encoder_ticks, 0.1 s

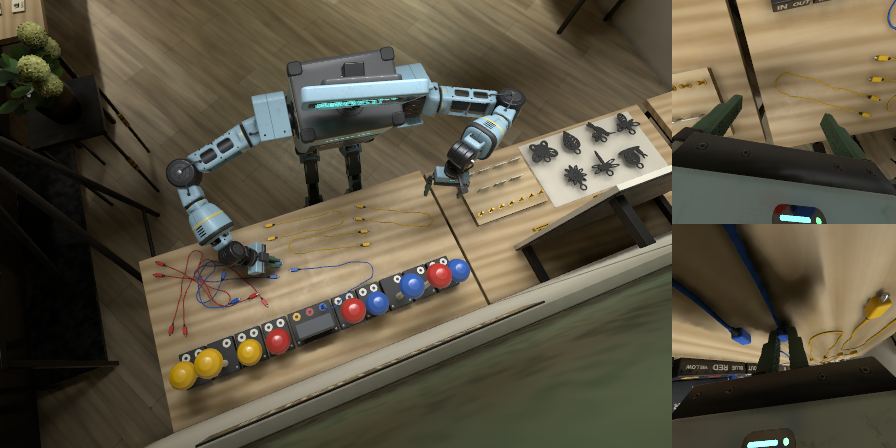R joints 81 76 -77 99 120 -53 103, 452 -343 817, 11 64 -76, -99 17 -1, 13. L joints 126 75 -86 136 93 -89 44, 385 300 1003, 19 -6 -98, -29 -96 0, 110. Torso joints 410. Base. Camera 835 -269 2208, -33 13 -94, 24 97 5
2973,2914,1167,3180,3411,1448,3222,13,3476,2900,1071,3593,3107,1032,2551,110,410,0,0,2048

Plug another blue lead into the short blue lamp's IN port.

2980,2916,1169,3186,3402,1437,3231,0,3476,2900,1071,3593,3107,1032,2551,110,410,0,0,2048
